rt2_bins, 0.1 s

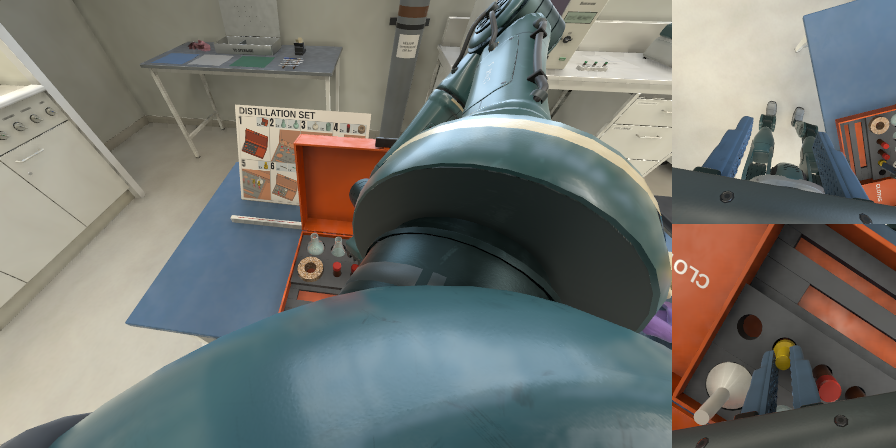R 157 -345 65, -24 7 -97, 29 96 0, 14. L 360 103 434, 9 1 -100, 0 -100 -1, 60. Base. Head -55 50. Camera 74 -63 571, 37 -53 -77, -82 -57 0

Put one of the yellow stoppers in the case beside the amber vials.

0 128 128 126 128 128 128 232 128 128 128 128 128 128 115 128 128 128 128 128
